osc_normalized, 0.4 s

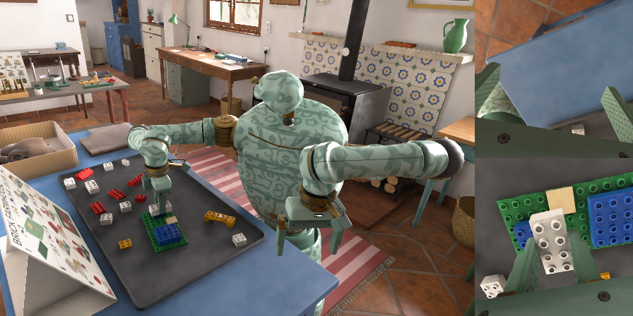R 494 -277 73, 0 0 -100, 56 83 0, 30. L 568 196 182, 1 0 -100, 53 -85 1, 110. Base. Camera 1105 281 664, -80 -39 -46, -46 89 4

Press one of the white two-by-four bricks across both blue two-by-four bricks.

[0.200, 0.258, -0.052, 0.002, 0.009, -0.033, 0.62, 0.000, 0.000, 0.000, 0.000, 0.000, 0.000, -1.00, 0.000, 0.000, 0.000]
